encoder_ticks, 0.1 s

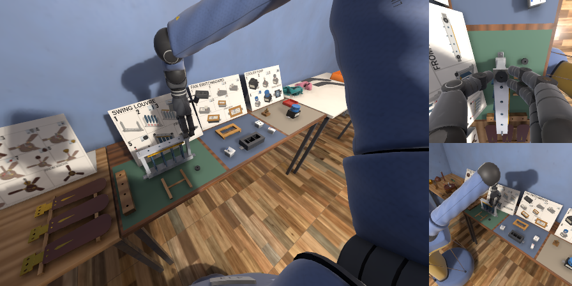R joints 130 16 -125 108 -58 30 -18, 707 -11 176, -1 0 -100, -96 -29 1, 28, tips 0 -26 177, 15 24 178, -15 24 178. Torso joints 565. Base. Camera 138 -22 588, 73 -17 -66, -23 -97 0
3527,2232,629,3280,1390,2386,1844,28,0,-26,177,15,24,178,-15,24,178,565,0,0,2048

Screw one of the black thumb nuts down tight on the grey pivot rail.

3549,2220,596,3286,1435,2395,1574,27,0,-25,176,15,24,178,-15,23,178,566,0,0,2048
